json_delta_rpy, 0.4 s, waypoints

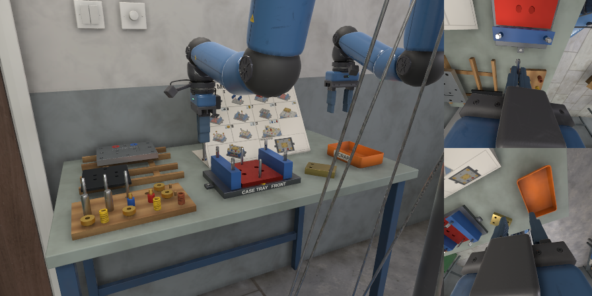R 355 -361 186, -1 0 -100, -47 -88 0, 47. L 468 118 151, 0 0 -100, -93 37 0, 7. Base. Camera -195 578 384, 75 -59 -31, -62 -78 -1

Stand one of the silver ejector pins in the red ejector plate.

{"right": {"position": {"x": 0.0, "y": -0.1, "z": -0.1}}, "left": {"position": {"x": -32.2, "y": -138.6, "z": -9.4}, "rotation": {"roll": -0.5, "pitch": 0.1, "yaw": -0.4}, "grip": 0.00}, "base": {"forward": 0.1, "left": 0.1, "turn_left": 0.0}}
